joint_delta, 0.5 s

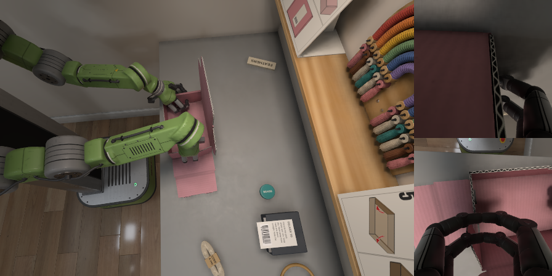R joints -5 1 71 28 54 -128 -37, 544 -126 62, -6 13 -99, 3 99 13, 0, tips 18 -6 129, 18 4 130, -18 5 130, -18 -5 130. L joints -17 -31 63 66 11 -78 -47, 545 103 12, 55 2 -83, -4 100 0, 5, tips 18 11 129, 18 -10 128, -18 -10 128, -18 12 130. Torso joints 656. Base. Camera 595 -369 799, 3 35 -94, 99 -14 -2

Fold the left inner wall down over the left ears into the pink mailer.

R500503496498501501499500t500513492i500480484m500477483r500521484 L494492476511461555500505t500503500i500498500m500498500r500503501 T499 B500500500
